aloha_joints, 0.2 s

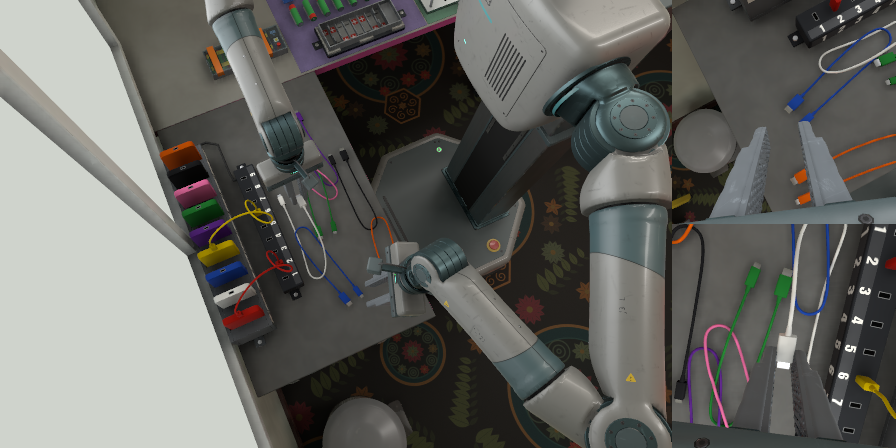R joints 86 22 -113 108 78 -61 -2, 514 -27 84, 0 12 -99, 100 4 0, 16. L joints 82 64 -103 141 54 -70 62, 467 262 170, 32 -13 -94, -36 -93 0, 30. Torso joints 802. Base. Camera 609 388 1226, -12 -27 -96, -91 42 0
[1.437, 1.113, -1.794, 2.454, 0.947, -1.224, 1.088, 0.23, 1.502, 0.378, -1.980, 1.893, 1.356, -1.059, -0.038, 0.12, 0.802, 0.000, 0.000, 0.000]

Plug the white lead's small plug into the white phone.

[1.437, 1.113, -1.794, 2.454, 0.947, -1.224, 1.087, 0.23, 1.511, 0.414, -1.881, 1.964, 1.350, -1.001, 0.113, 0.00, 0.802, 0.000, 0.000, 0.000]
